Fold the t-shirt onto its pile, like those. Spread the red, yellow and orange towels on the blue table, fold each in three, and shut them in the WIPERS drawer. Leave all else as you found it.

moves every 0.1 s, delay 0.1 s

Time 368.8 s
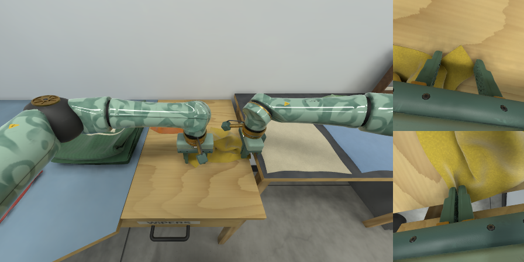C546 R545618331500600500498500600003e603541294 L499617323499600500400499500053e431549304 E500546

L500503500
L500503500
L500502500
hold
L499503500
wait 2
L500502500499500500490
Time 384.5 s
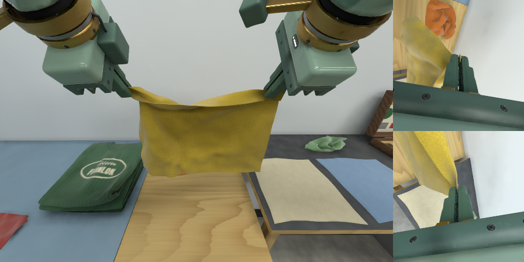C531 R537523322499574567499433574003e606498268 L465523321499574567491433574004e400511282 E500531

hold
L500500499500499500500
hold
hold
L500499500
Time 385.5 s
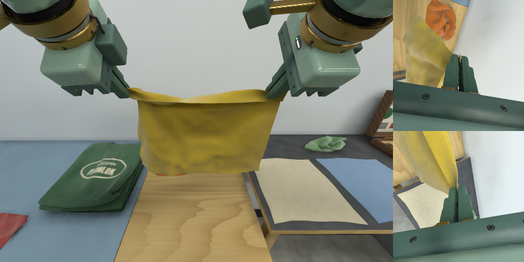C531 R537523322499574567499433574003e606498268 L464523321499574567490433574004e399511281 E500531

hold
hold
hold
hold
hold
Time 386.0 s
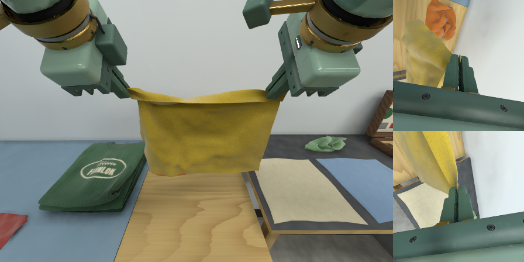C531 R537523322499574567499433574003e606498268 L464523321499574567490433574004e399511281 E500531

hold
hold
hold
hold
hold
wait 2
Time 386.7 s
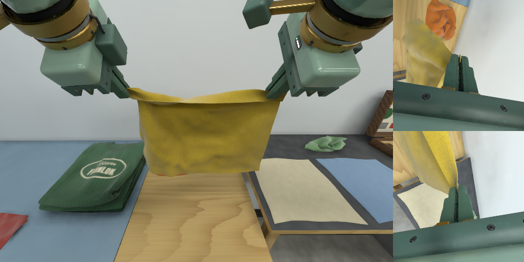C531 R537523322499574567499433574003e606498268 L464523321499574567490433574004e399511281 E500531

hold
B500502500
B499508500
B499516500
B498524500
B497531500
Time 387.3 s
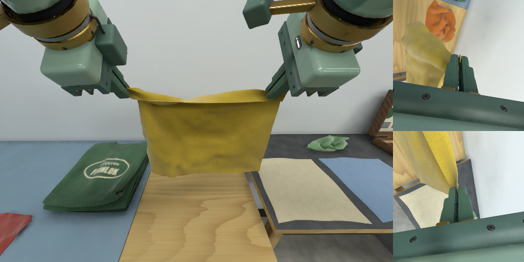C531 R537523322499574567499433574003e607498268 L464523321498574567490433574004e400511281 E500531

B497537500
B496543500
B496548500
B496553500
B495556500
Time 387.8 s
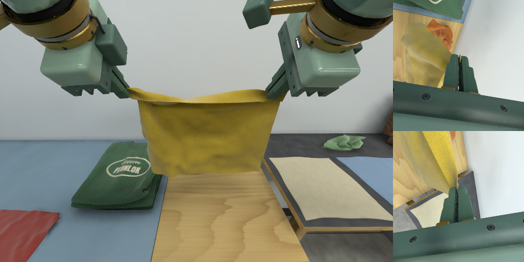C531 R537523322499574567499433574003e609498268 L464523321499574567490433574004e402511282 E500531

B495557500
B495557500
B495557500
B495556500
B495552501
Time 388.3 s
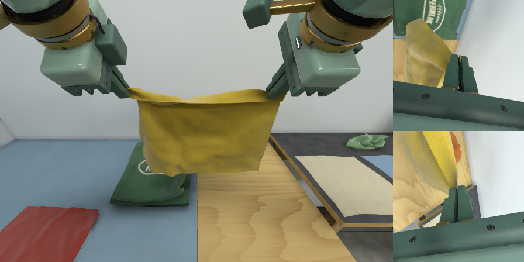C531 R537523322499574567499433574003e609498268 L464523321499574567490433574004e402511282 E500531

B496548501
B496543500
B497537500
B497530500
B498523500
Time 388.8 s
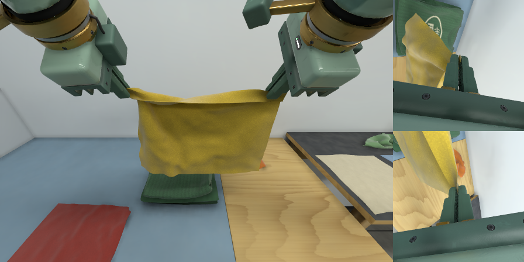C531 R537523322499574567499433574003e608498268 L464523321499574567490433574004e401511282 E500531

B499515500
B500507500
hold
B500501500
B499502500
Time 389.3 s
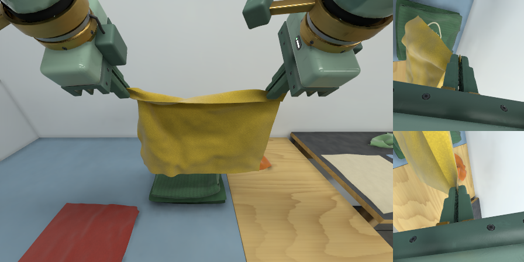C531 R537523322499574567499433574003e606498268 L464523321499574567490433574004e399511281 E500531

B499503500
B500504500
B500505500
B499506500
B499507500
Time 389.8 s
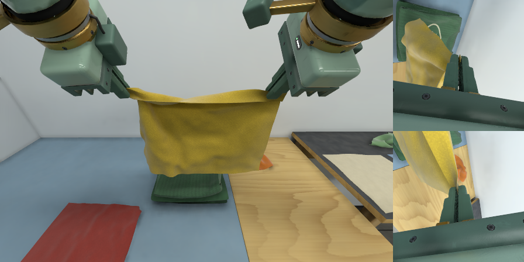C532 R537523322499574567499433574003e607498268 L464523321499574567490433574004e400511281 E500531

B500508500
B500508500
B499509500
B499510500
B499510500
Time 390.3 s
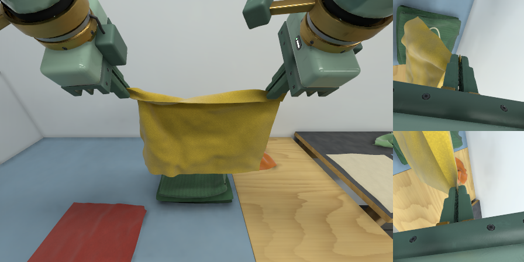C532 R537523322499574567499433574003e607498268 L464523321499574567490434574004e400511281 E500531

B499510500
B499511500
B499511500
B499511500
B499510500
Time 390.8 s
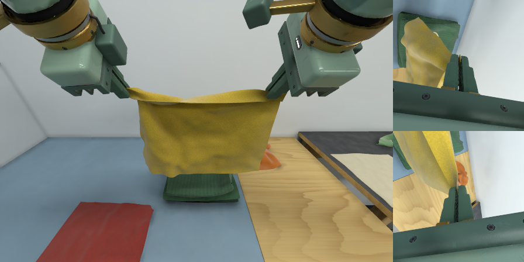C531 R537523322499574567499433574003e607498268 L464523321499574567490433574004e400511281 E500531

B499510500
B499510500
B499510500
B499510500
B500509500
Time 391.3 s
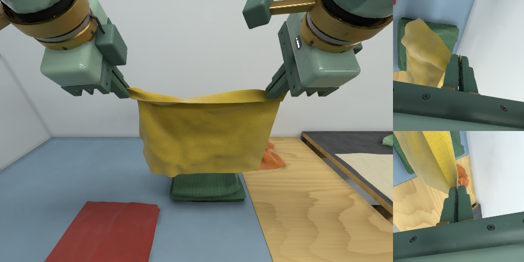C531 R537523322499574567499433574003e607498268 L464523321499574567490433574004e400511281 E500531

B500508500
B499507500
B499506500
B500506500
B500505500
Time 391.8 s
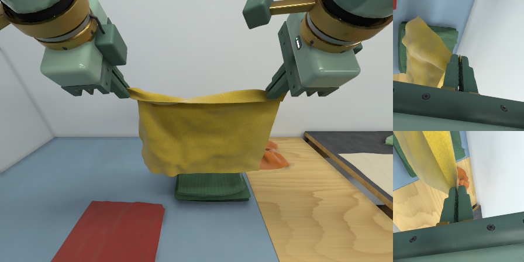C531 R537523322499574567499433574003e607498268 L464523321499574567490433574004e400511281 E500531

B499504500
hold
B500502500
hold
hold
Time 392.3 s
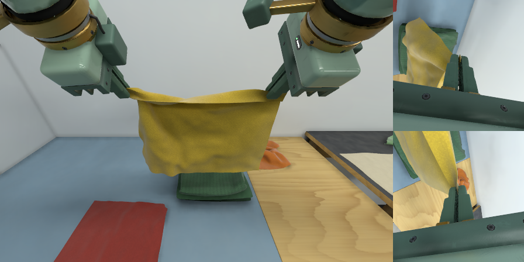C531 R537523322499574567499433574003e606498268 L464523321499574567490433574004e399511281 E500531

hold
hold
B500501500
B500502500
B500502500
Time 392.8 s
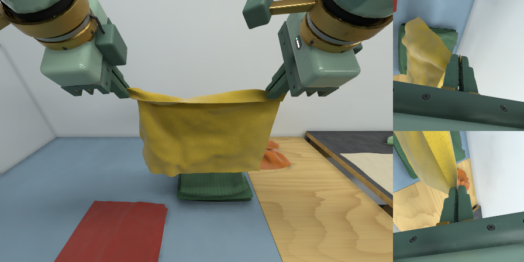C531 R537523322499574567499433574003e606498268 L464523321499574567490433574004e399511281 E500531

B500502500
B499503500
B499503500
B500503500
B500504500
